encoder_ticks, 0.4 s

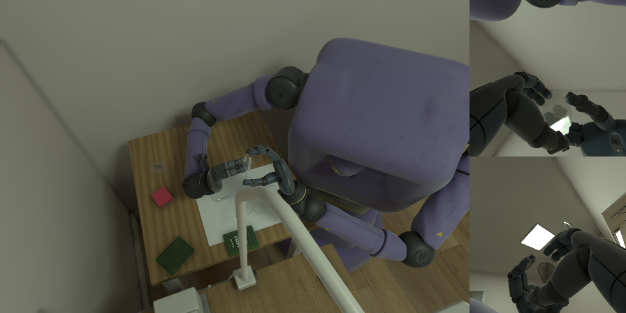R joints 31 59 -25 109 18 71 122, 422 -262 236, -51 80 31, 60 8 79, 60, tips 16 1 106, 26 76 107, 7 76 107. L joints 65 -4 -75 95 44 26 -48, 418 -242 239, 49 -82 28, 63 12 -77, 62, tips 17 1 105, 26 -76 107, 7 -76 107. Torso joints 158. Camera 797 -69 849, -52 -29 -81, -44 90 -4
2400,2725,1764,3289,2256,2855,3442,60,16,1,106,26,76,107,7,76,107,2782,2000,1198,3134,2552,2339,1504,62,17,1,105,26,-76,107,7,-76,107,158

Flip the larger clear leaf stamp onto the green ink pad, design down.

2400,2725,1764,3290,2256,2854,3441,60,16,0,106,26,78,107,7,78,107,2783,2000,1198,3133,2552,2339,1504,45,18,-18,105,26,-66,105,7,-72,106,158
